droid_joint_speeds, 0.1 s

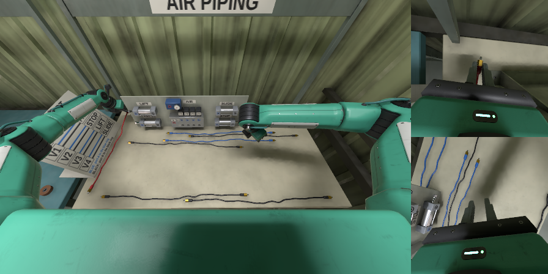R joints 83 42 -101 118 -122 101 -42, 530 -241 166, 24 -43 -87, -87 -49 1, 24. L joints 67 47 -80 49 94 -45 -9, 799 510 82, 49 -15 -86, -12 -99 11, 13. Torso joints 768. Base. Head 0 53. Camera 131 1 691, 60 0 -80, 0 -100 0

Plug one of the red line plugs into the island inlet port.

[0.00, 0.00, 0.00, 0.00, 0.00, 0.00, 0.00, 0.78, 0.33, 0.49, -0.27, 0.73, -0.03, -0.14, 0.39, 1.00, 0.000, 0.000, 0.000, 0.00, 0.00, 0.00]
